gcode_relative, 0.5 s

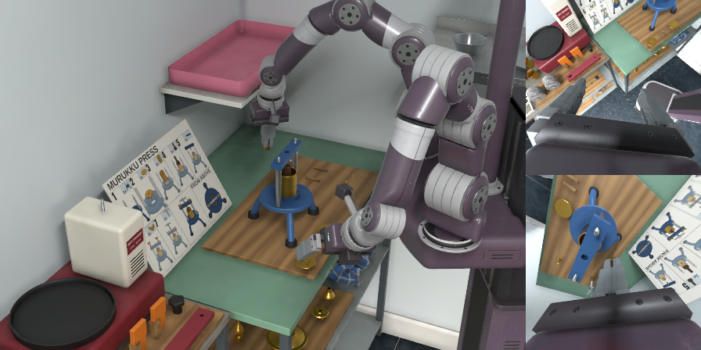R 428 -357 292, 6 -16 -99, 96 29 1, 3. L 327 242 350, 40 -55 -73, -91 -31 -26, 94. Base. Camera 472 1498 1269, -2 -86 -50, -100 2 0

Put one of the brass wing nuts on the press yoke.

T1 G91 G1 X-65.7 Y-63.2 Z23.4 A-0.6 B-0.1 C14.6 S0.0
T2 G91 G1 X-0.4 Y-0.3 Z0.2
